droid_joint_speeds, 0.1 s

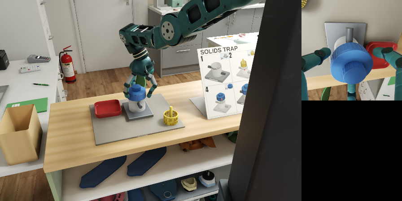R joints -41 49 35 -17 -104 -41, 483 335 970, 4 23 -97, 16 96 23, 92, tips 0 -54 152, 47 27 152, -47 27 153. Torso joints 842. Camera -411 241 1442, 86 3 -50, 3 -100 -2

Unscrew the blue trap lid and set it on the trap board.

[0.05, 0.04, -0.06, 0.81, -0.24, 1.87, 0.38, 0.000, 0.000, 0.000, 0.000, 0.000, 0.000, 0.000, 0.000, 0.000, 0.000]
